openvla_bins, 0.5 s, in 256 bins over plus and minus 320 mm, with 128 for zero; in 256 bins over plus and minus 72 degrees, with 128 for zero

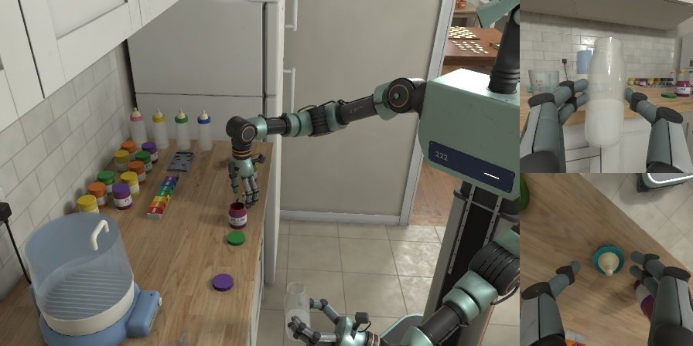R -55 74 1457, 1 86 51, 56 42 -72, 71, tips 0 -47 146, 12 42 147, -12 42 147. L 89 311 997, -90 -42 9, 29 -44 85, 48, tips 0 32 145, 12 -33 146, -12 -32 146. Camera 1753, 0 -86 -51

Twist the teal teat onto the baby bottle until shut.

128 134 132 128 128 128 121 128 131 128 128 127 128 128 127 128 128 128 128 128 128 128 67 128 128 128 128 128 128 128 128 128
